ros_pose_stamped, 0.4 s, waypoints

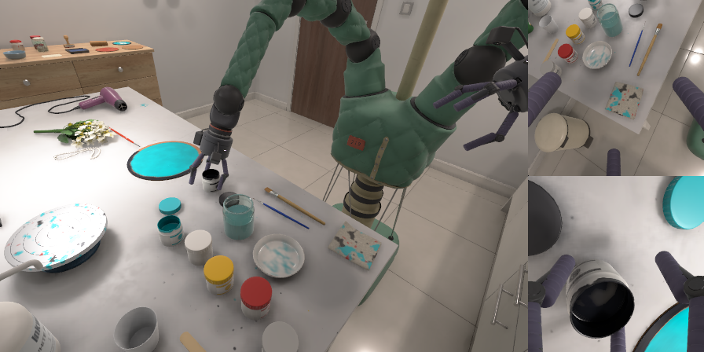R 707 -247 33, 37 -4 -93, 92 -9 37, 80. L 473 226 319, 52 -58 -63, -69 -72 10, 102. Camera 1029 281 497, -60 -55 -59, -70 71 5
right_pose: {position: {x: 0.7073, y: -0.2475, z: 0.0333}, orientation: {x: 0.727, y: 0.660, z: 0.128, w: 0.142}}
right_gripper: {position: 0.0795}
left_pose: {position: {x: 0.4730, y: 0.2263, z: 0.3189}, orientation: {x: 0.845, y: -0.315, z: 0.381, w: 0.202}}
left_gripper: {position: 0.1020}

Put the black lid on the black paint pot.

right_pose: {position: {x: 0.6915, y: -0.2428, z: 0.0822}, orientation: {x: 0.689, y: 0.700, z: 0.122, w: 0.146}}
left_pose: {position: {x: 0.4731, y: 0.2263, z: 0.3189}, orientation: {x: 0.845, y: -0.315, z: 0.382, w: 0.202}}
